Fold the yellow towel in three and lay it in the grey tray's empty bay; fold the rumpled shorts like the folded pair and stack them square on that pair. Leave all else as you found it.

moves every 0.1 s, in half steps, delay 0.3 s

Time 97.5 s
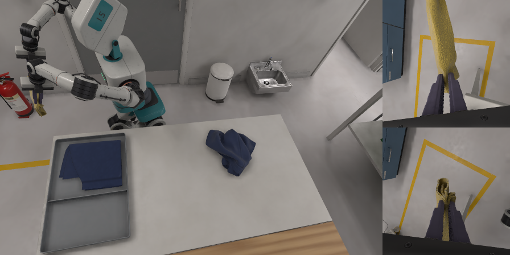C556 R303759478479593470581534548010e325701570 L326759438463593497581534548010e418684404

R500498500 B509500578
B510501580
L501500498 B510501582
R501500498 B510501583
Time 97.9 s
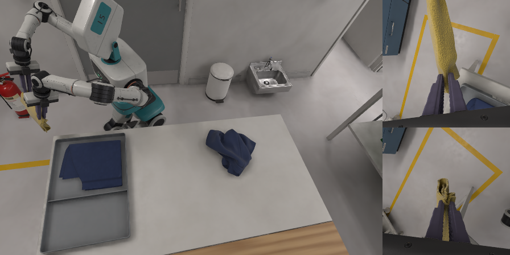C556 R309759448486593466569534564010e309701542 L341759414465593489568534565010e438684402

B510501582
B511501581
B510500580
B509500578
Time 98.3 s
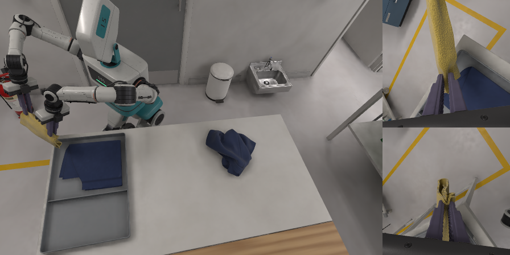C556 R324759416495593463550534579010e301701507 L363759391469593480550534580010e461684404

B509501575
B509501571
B509501566
R499500502 B508500561
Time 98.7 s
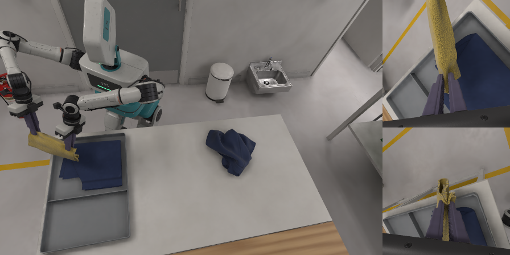C556 R344759390504593463530534589010e300701473 L389759375475593473530534589010e480684411

B507500555
B506500549
L499500502 B505500543
R499500502 B504500536
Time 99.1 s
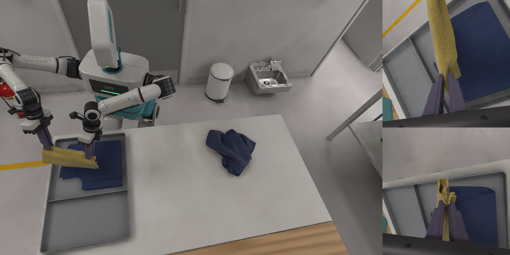C556 R363759375510593465514534593010e304701453 L410759368480593469513534593010e492684417

B503500528
R497498500 L498498499 B503500520
B502500513
R497500500 L497500500
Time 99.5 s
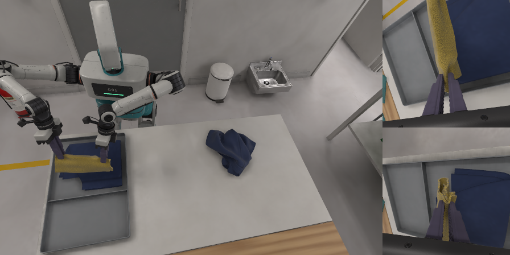C556 R379759366515593466501534594010e310701435 L426760365484593467501534594010e500684425

hold
hold
hold
hold
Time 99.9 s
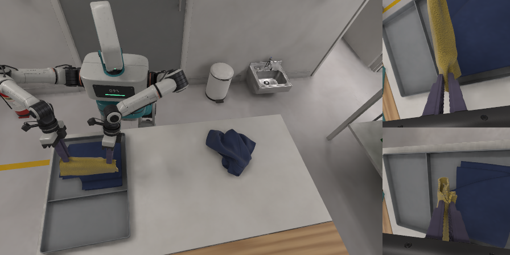C556 R384759363517593467497534594010e312701430 L431759364485593466497534594010e503684427

R500500500500500500500 L500500500500500500500
hold
hold
hold
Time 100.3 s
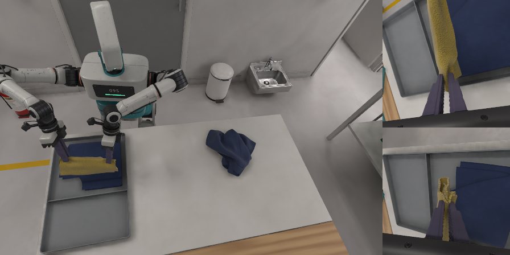C556 R384759363517593467497534594010e312701430 L431759364486593466497534594010e503684427

hold
R500500493 L502500494
R501500486497498500500 L501500486497498500500
R502500471496496499500 L503500472497496500500
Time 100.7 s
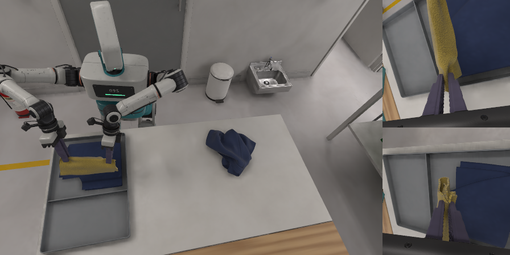C556 R384759363517593467498534594010e312701430 L431759364486593466497534594010e503684427

R503500457496494499500 L503498462494496501500
R504500445494494501500 L505500454492494501500
R503500440493494500500 L506500446492494501500
R504498438491494498500 L505500444492494501500
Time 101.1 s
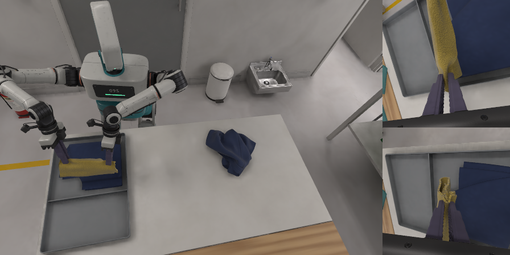C556 R384759359518592465496536593010e314702427 L431759360486592465496535594010e502685425

R504500438490494500500 L505500444492494501500
R504502438490492500500e520504480 L507500445490494500500
R505500441491492498500 L508500446490494500500
R505500441491494498500 L506500446490494500500
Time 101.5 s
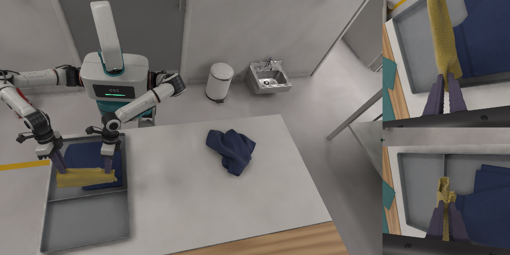C556 R386759346520590462493540591010e318704422 L432760348487590459492540591010e499688422

R505502441490494500500 L506502446492494501500e481508488
R505502441490494500500 L507502448492494501500
R505502441491494498500 L506500449490494500500
R506502442491494498500 L507502448490494500500
